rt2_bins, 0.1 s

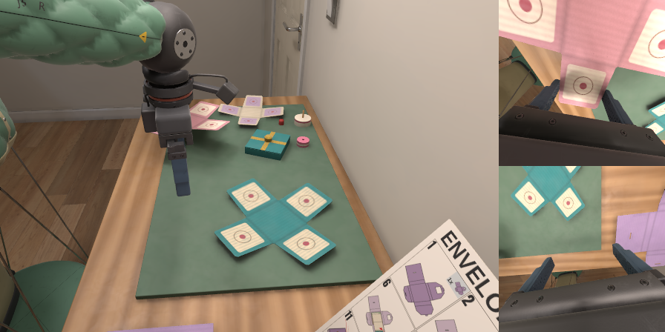R 627 -393 247, 0 0 -100, 0 -100 0, 110. L 590 -5 104, -9 -11 -99, 78 -63 0, 79. Base. Camera 641 -875 586, 17 79 -59, 98 -21 0

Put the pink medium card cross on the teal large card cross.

0 128 128 128 128 128 128 0 129 125 128 128 128 127 81 128 128 128
